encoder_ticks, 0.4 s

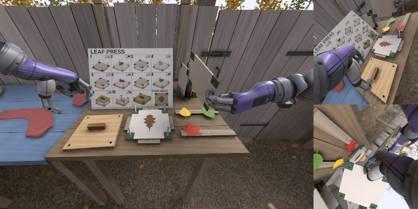R joints 102 79 -57 110 -37 53 20, 529 -197 149, 79 59 -16, -60 71 -36, 0, tips 20 58 115, 22 67 125, 4 66 126, -13 66 121. L joints 118 73 -52 118 96 -82 12, 472 247 152, 0 0 -100, -83 56 0, 42, tips 15 -8 117, 15 -86 119, 6 -44 74, -10 -40 66. Torso joints 275. Base. Head 0 35. Camera 213 0 334, 82 0 -57, 0 -100 0
3204,2945,1399,3297,1630,2649,2270,0,20,58,115,22,67,125,4,66,126,-13,66,121,3391,2882,1460,3395,3135,1116,2186,42,15,-8,117,15,-86,119,6,-44,74,-10,-40,66,275,0,0,2048,2047,2446

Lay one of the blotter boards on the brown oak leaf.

3259,2904,1385,3310,1543,2719,2198,0,24,79,98,21,47,118,4,63,125,-13,62,120,3388,2883,1459,3396,3134,1119,2185,42,15,-8,117,15,-86,119,6,-44,74,-10,-40,66,277,0,0,2048,2048,2446
